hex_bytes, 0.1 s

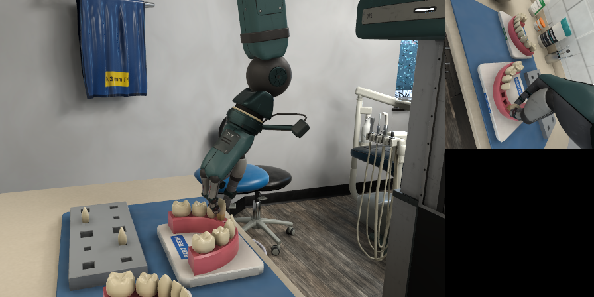R 0 265 670, -4 95 32, -71 20 -68, 1, tips 15 35 125, 16 59 125, 6 44 63. Base. Camera 1248, 0 24 97, 100 -1 0

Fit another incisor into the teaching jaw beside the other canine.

806807819800800800FFF800800800800800800800800800800800800
